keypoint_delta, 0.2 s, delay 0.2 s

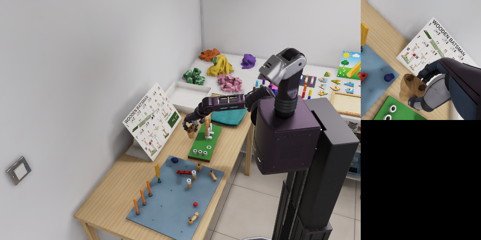R -29 1104 1258, 0 100 1, -92 0 39, 32, tips 13 15 104, 20 60 105, 5 60 105, -8 36 48, -18 35 42. Base. Camera 1335, -5 63 77, 100 8 0

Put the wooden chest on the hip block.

R544456582487501508514501495t502522495i499489497m500490497r500499501l501499501 B500500500
